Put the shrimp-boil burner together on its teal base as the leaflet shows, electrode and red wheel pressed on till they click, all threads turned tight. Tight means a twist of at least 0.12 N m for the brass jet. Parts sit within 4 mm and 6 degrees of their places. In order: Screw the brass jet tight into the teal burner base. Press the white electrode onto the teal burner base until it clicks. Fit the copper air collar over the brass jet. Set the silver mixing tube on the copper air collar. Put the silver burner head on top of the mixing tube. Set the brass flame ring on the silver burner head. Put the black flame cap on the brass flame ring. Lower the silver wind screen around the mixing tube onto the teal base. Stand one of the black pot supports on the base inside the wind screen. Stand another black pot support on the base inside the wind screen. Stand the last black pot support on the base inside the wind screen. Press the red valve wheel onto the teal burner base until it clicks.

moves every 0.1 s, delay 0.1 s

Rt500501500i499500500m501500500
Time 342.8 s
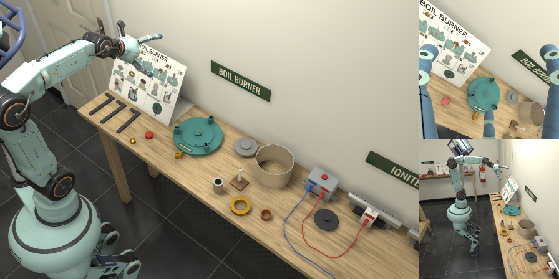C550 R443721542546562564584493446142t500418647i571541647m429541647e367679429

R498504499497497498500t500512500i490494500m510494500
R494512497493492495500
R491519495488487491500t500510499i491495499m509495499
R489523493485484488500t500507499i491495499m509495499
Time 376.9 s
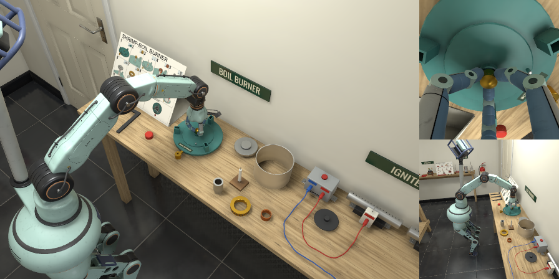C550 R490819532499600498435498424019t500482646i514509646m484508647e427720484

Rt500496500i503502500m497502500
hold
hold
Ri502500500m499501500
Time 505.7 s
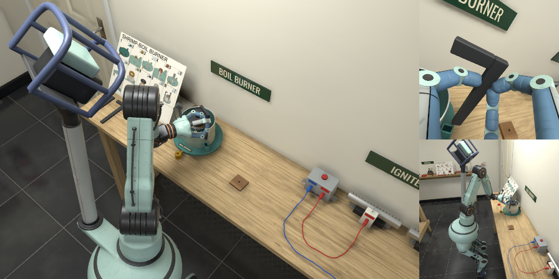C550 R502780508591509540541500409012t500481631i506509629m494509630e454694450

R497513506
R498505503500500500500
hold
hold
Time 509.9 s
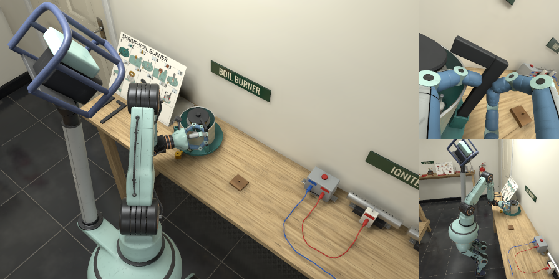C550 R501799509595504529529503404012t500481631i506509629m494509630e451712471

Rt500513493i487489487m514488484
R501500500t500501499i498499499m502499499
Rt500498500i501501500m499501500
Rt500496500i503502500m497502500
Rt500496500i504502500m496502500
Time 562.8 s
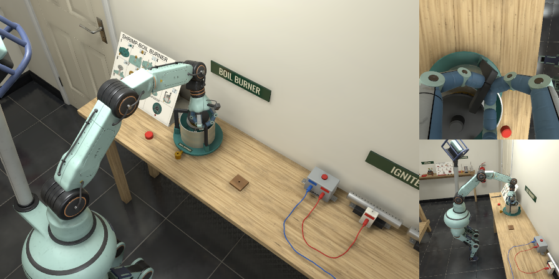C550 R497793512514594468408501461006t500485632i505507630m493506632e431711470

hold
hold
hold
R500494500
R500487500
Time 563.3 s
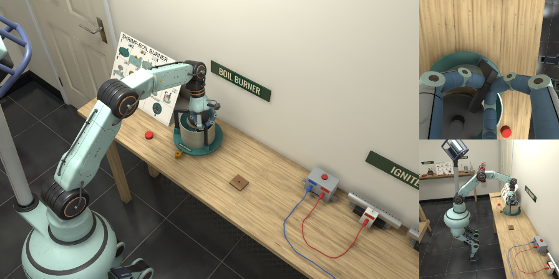C550 R497792512514594468408501461006t500486632i505507630m493506632e430710470

R500475500
R499464500
R499453499
R499449499500502500500
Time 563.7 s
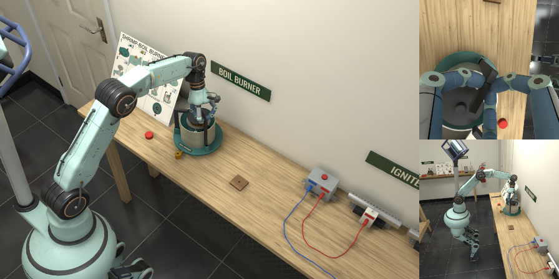C550 R497777512514594469408501461006t500486632i505507630m493506632e429708469

R497454497500511500500
R494466495500520500500
R492475492500525500500
R490481491500527501500
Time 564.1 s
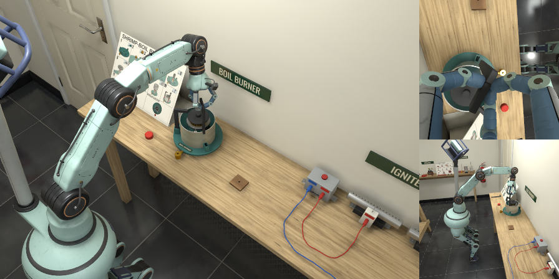C550 R494761510507594467401502485006t500486632i505507630m493506632e430708468

R487486489499528501500m518486481
R486489488499529501500
R486491488500528500500
R486492488500528500500
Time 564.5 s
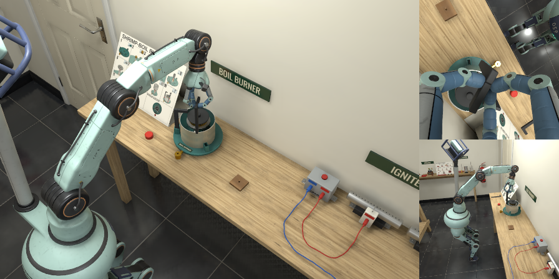C550 R488756505492594467404501527006t500486632i505507630m493506632e431708466

R486492488500528500500
R487492489500528501500
R486493491500528501500
R486492494500528500500
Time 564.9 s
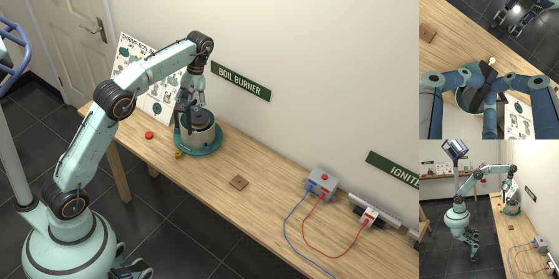C550 R482753501479594473424501565006t500486632i505507630m493506632e430703461

R488493500500528500500
R492494507500528501500
R499496513500528501500
R504499516500528501500
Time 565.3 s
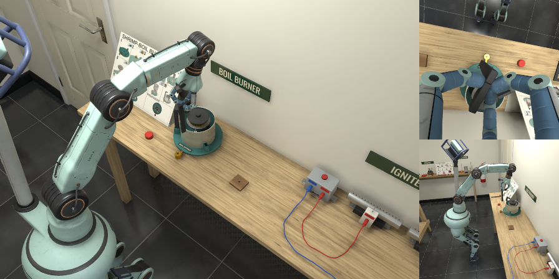C550 R478751503470594484457501590006t500485632i505507630m493506632e430702459

R506500516500528500500
R506501515500528500500
R506501515500528500500
R507501515500528501500
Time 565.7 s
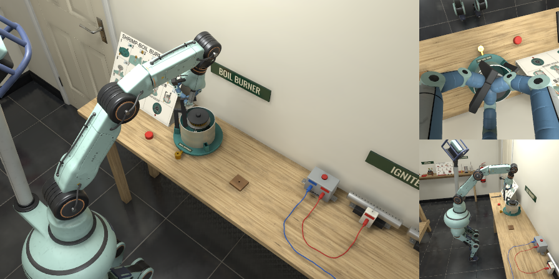C550 R481751511466594497498502600006t500485632i505507630m493506632e434706460

R508502514500528501500m517485481
R509502514501529500500
R508501513501528500500
R508501513500528500500
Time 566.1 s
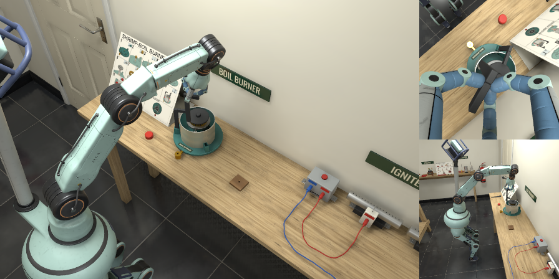C550 R484752518467594512539502592006t500485632i505507630m493506632e435706459

R508502514500527500500
R508502514500528500500
R508502514501528500500
R508502514501528500500
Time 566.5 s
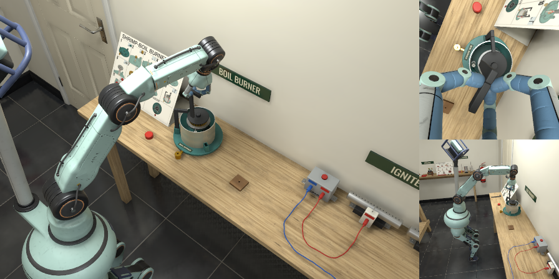C550 R488754524475594524573502568006t500485632i505507630m493506632e434704458

R509502514500528500500
R509502514500528500500
R509502515500528500500
R509502515501528500500
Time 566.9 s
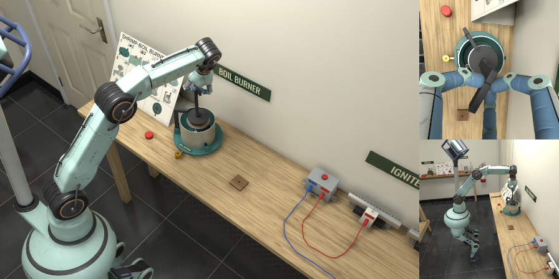C550 R492755531487594532595503531006t500485632i505507630m493506632e431703458

R509502516501528500500
R509503516500528500500
R510503517500528500500
R510503518501528500500
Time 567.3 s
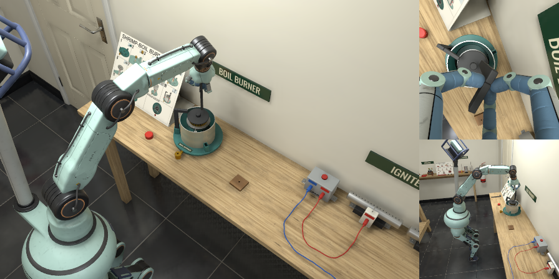C550 R497757538501594534599503490006t500485632i505507630m493505632e430703460

R510503519501528500500
R510504519501527500500
R510508518500526500500
R509512515500523500500
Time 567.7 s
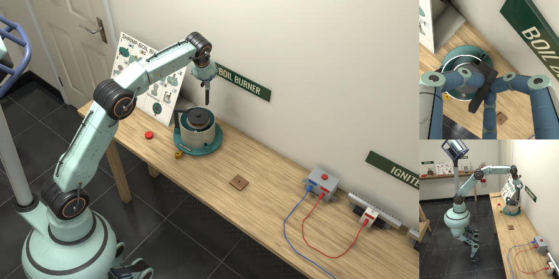C550 R502759546515594531587503451006t500485632i505507630m493505632e430707466

R505512509501514500500
R502510503
R500505500500501500500
Rt500515490m516484480
